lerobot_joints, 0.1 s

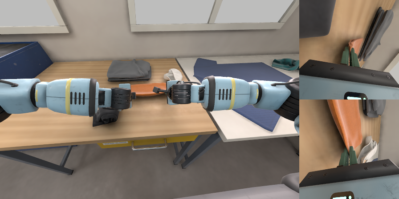R joints 121 37 -101 109 33 -69 -3, 643 -152 831, 77 0 -64, 64 1 77, 4. L joints 129 21 -111 102 -142 69 8, 644 67 829, 77 -1 -64, 64 -1 77, 4. Torso joints 310. Base. Head -6 46. Camera 224 -8 1212, 69 -7 -72, -10 -99 0
{"right_j1.pos": 121.0, "right_j2.pos": 37.2, "right_j3.pos": -100.9, "right_j4.pos": 108.7, "right_j5.pos": 32.7, "right_j6.pos": -69.2, "right_j7.pos": -3.2, "right_grip.pos": 4, "left_j1.pos": 128.9, "left_j2.pos": 21.4, "left_j3.pos": -110.8, "left_j4.pos": 101.7, "left_j5.pos": -142.3, "left_j6.pos": 69.1, "left_j7.pos": 7.9, "left_grip.pos": 4, "t1.pos": 309.6, "forward.pos": 0.0, "left.pos": 0.0, "turn_left.pos": 0.0, "pan.pos": -5.8, "tilt.pos": 45.7}

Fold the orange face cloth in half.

{"right_j1.pos": 120.9, "right_j2.pos": 37.4, "right_j3.pos": -100.9, "right_j4.pos": 109.2, "right_j5.pos": 32.3, "right_j6.pos": -69.5, "right_j7.pos": -2.9, "right_grip.pos": 0, "left_j1.pos": 128.9, "left_j2.pos": 21.4, "left_j3.pos": -110.9, "left_j4.pos": 102.2, "left_j5.pos": -142.7, "left_j6.pos": 69.5, "left_j7.pos": 8.3, "left_grip.pos": 2, "t1.pos": 309.6, "forward.pos": 0.0, "left.pos": 0.0, "turn_left.pos": 0.0, "pan.pos": -5.7, "tilt.pos": 45.6}
